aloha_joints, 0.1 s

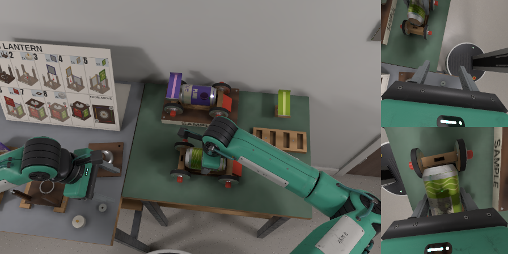R joints 36 50 -54 117 -119 86 -24, 478 -220 73, 4 17 -99, 98 -20 0, 64. L joints 55 37 -63 132 78 -83 166, 382 32 229, -8 -47 -88, -98 18 -1, 66. Torso joints 749. Camera 142 -183 1046, 42 0 -91, -9 -100 -4
[0.963, 0.645, -1.099, 2.305, 1.368, -1.451, 2.893, 0.60, 0.629, 0.870, -0.949, 2.035, -2.076, 1.502, -0.413, 0.59, 0.749]

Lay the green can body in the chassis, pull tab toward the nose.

[0.963, 0.645, -1.099, 2.305, 1.368, -1.451, 2.893, 0.60, 0.626, 0.866, -0.957, 2.026, -2.085, 1.498, -0.422, 0.49, 0.749]
